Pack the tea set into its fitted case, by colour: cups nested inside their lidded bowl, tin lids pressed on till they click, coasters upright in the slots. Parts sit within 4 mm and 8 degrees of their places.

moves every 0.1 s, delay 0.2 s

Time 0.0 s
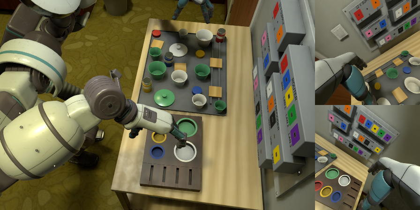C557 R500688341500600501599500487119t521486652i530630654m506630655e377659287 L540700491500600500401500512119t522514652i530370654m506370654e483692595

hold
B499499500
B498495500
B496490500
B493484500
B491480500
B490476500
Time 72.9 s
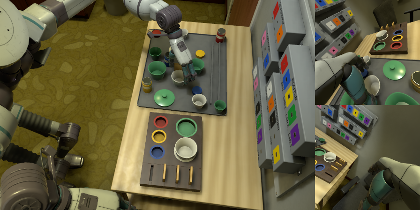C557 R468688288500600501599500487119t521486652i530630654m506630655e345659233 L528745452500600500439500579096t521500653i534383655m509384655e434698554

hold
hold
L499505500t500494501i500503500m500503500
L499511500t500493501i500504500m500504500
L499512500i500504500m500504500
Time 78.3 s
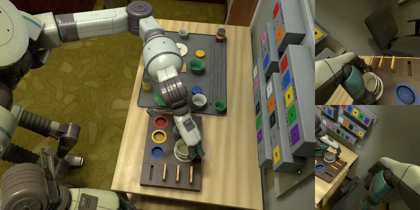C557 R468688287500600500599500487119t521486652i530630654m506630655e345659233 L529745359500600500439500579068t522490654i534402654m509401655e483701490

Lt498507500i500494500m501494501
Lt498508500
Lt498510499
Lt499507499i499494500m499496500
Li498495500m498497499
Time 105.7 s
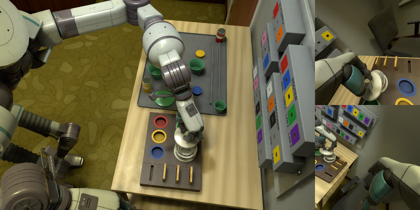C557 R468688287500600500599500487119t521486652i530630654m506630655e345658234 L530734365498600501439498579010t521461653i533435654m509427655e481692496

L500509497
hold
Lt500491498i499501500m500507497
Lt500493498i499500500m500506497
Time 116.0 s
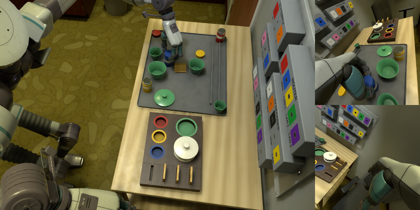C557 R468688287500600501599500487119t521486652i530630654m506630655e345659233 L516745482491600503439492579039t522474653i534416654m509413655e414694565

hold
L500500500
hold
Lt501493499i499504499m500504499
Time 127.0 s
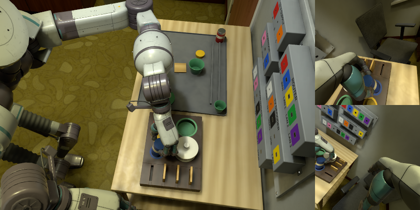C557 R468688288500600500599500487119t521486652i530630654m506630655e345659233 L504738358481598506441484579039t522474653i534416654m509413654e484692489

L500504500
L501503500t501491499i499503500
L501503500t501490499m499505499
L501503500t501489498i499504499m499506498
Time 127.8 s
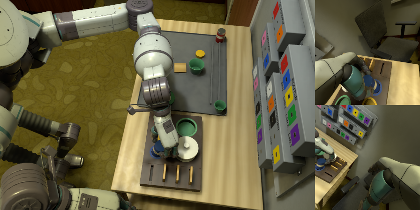C557 R468688287500600500599500487119t521486652i530630654m506630655e345659233 L504741358482598507441484579038t522473653i534416655m508413654e484694489

L493505502497500492500
L493505503497500492500
L494506502498500493500
L495506501499500495500
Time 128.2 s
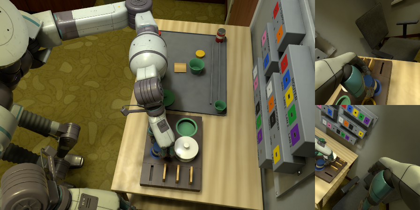C557 R468688287500600501599500487119t521486652i530630654m506630655e345659233 L503743358492600504440493579038t522474653i534417655m509414655e483694492

L497505501
L499503501
Lt499487498
L500501500500500500500
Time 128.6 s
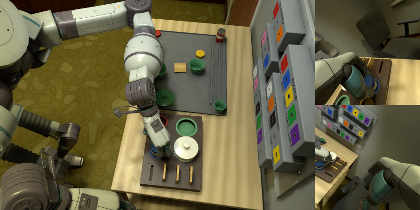C557 R468688287500600501599500487119t521486652i530630654m506630655e345659233 L501745359500600502439499579038t522474653i534417655m509414654e482696494

hold
hold
Lt500490498i500504499m500505498
Lt500497500i500501500m500502500
Lt500501500i500499500m500499500
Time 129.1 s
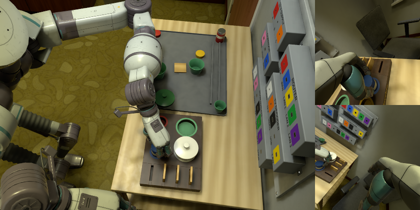C557 R468688288500600500599500487119t521486652i530630654m506630655e345658233 L501746359500600501439499579038t521474653i534417655m509414654e482696495

hold
Li500499500m500499500
Lt500501500i500499500m500499500
Lt500503500i500496500m500497500
Lt500506500i500492500m500493500
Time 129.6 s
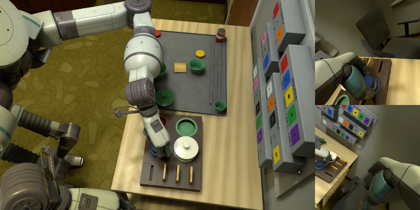C557 R468688287500600500599500487119t521486652i530630654m506630655e345658233 L501746359500600501439499579042t521476653i534416655m509413655e482696495

Lt500509500i500487500m500490500
Lt500509500i500486500m500489500
Lt500508500i500489500m500491500
Lt500504500
Lt500501500
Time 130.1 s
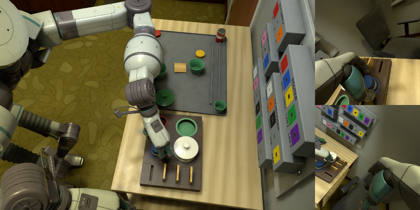C557 R468688287500600500599500487119t521486652i530630654m506630655e345658233 L501746359500600502439499579061t521485653i534403655m509403655e482696495

Lt500499500
L500498500
L500491501
L500483503
L500477513
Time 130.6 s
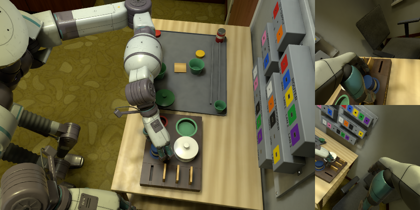C557 R468688287500600500599500487119t521486652i530630654m506630655e345658233 L501746359500600502439499579070t521488653i534397655m509397655e482696495

L499475526e490485526
L500478540e483486539
L500484549e478492545
L499490554e473496548
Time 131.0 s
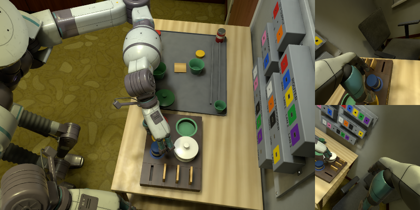C557 R468688287500600501599500487119t521486652i530630654m506630655e345659233 L501738363500600501439499579070t521487653i534397655m509397655e480691500

L499494555e469499549
L500496554e466500549
L500499554500500501500e464502546
L500500555e461503545
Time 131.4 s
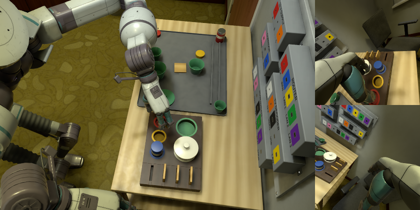C557 R468688288500600501599500487119t521486652i530630654m506630655e345659233 L501731384501600501439500579070t521487653i534397655m509397655e468689521

L499500555e459501542
L500500555e457500540
L500500554500500500500e457500534
L500500554e455501533
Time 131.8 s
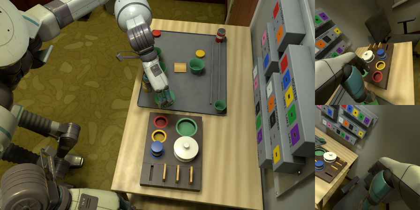C557 R468688287500600501599500487119t521486652i530630654m506630655e345659233 L501731412500600501439500579070t521487653i534397655m509397655e451690541

L500500555e456500528
L500500555e455500526
L500500554e456498523
L500500554
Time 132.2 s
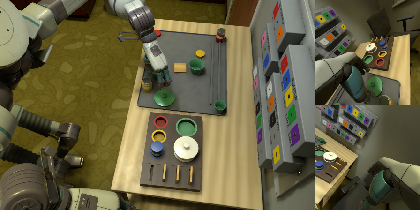C557 R468688287500600501599500487119t521486652i530630654m506630655e345659233 L501731433501600500439500580070t521487653i534397655m509397655e431690556

L500500554
L500500555
L500500555
L500500555
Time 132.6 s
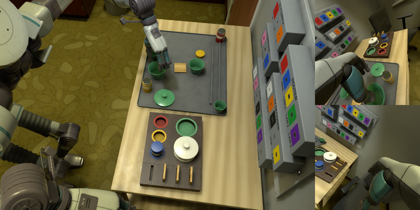C557 R468688287500600501599500487119t521486652i530630654m506630655e344659233 L501731460501600500439500580070t521487653i534397655m509397655e412690566

L500500554
L500500554
L500501554
L500503555
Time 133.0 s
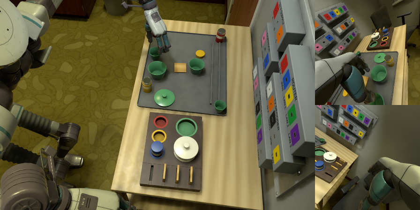C557 R468688288500600501599500487119t521486652i530630654m506630655e344659233 L501731484501600500439500580070t521487653i534397655m509397655e396689571

L500505555500499501500e479501504
L500509554e482502503
L500514552e485502502
L500522548
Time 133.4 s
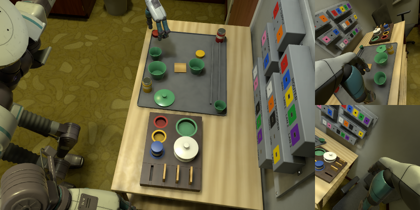C557 R468688287500600501599500487119t521486652i530630654m506630655e345659233 L501732508500600500439500579070t521487653i534397655m509397655e384688573

L500530543
L500537533
L500539521
L500533510
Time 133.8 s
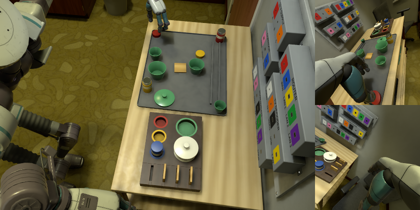C557 R468688287500600501599500487119t521486652i530630654m506630655e345659233 L501741530499600500439500579070t521487653i534397655m509397655e379688573

L500522503
L500511500
hold
hold
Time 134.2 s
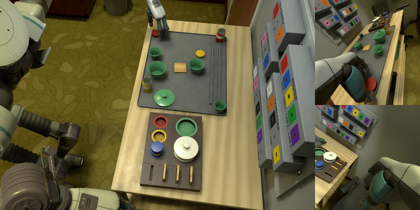C557 R468688288500600500599500487119t521486652i530630654m506630655e345659233 L501755536499600500439500579070t521487653i534397655m509397655e378688573

hold
L499504499
L499507499500501499500
L501506497
L504504494
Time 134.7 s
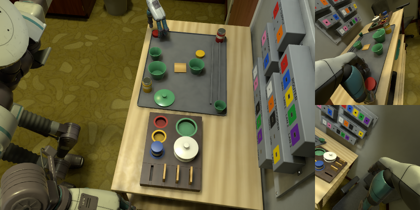C557 R468688287500600500599500487119t521486652i530630654m506630655e345659233 L501757536499600500439499579070t521487653i534397655m509397655e378688573

L509502488
L513501483
L514500483
L512500485
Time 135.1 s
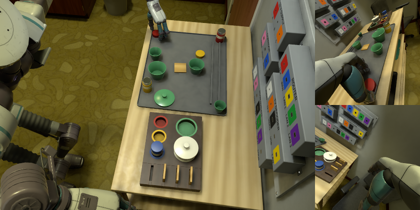C557 R468688288500600500599500487119t521486652i530630654m506630655e345659233 L502759534500600500440500580070t521487653i534397655m509397655e381689573

L509500489
L506500493
L502499497
L499499500
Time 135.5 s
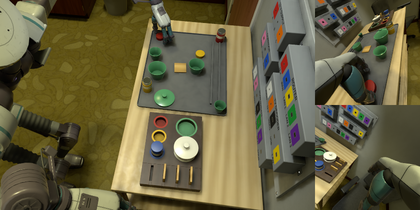C557 R468688287500600500599500487119t521486652i530630654m506630655e345659233 L508759526500600500440500580070t521487653i534397655m509397655e386690572

L496498505
L494497508
L494498508
L496500505
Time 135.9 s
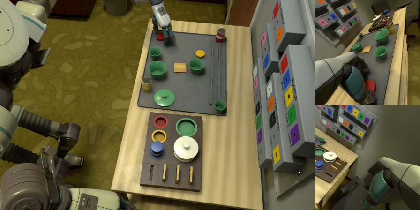C557 R468688287500600500599500487119t521486652i530630654m506630655e345659233 L508758526500600500440500580070t521487653i534397655m509397655e386690572

L498500503
L499500501
hold
hold
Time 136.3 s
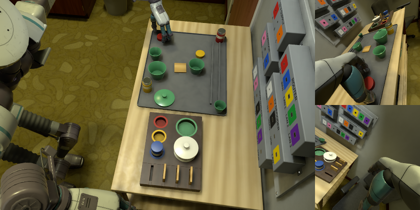C557 R468688287500600500599500487119t521486652i530630654m506630655e345659233 L506758529500600500440500580070t521487653i534397655m509397655e384689573

L502504500t500497500i500503500m500504500
L504508500500500501500t500495500i500504500m500505500
L503509500i500504500m500505500
L501507500t500496500i500505500m500505500
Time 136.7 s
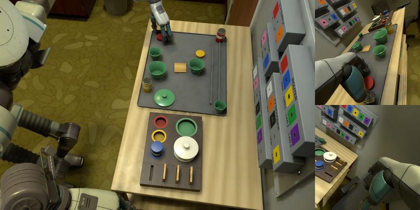C557 R468688287500600500599500487119t521486652i530630654m506630655e345659233 L506759529500600500440500580067t521486653i534399655m509399655e384689573

L500504500t500496500i500505500m500505500
Lt500496500i500506500m500505500
Lt500496500i500506500m500505500
Lt500496500i500507500m500505500
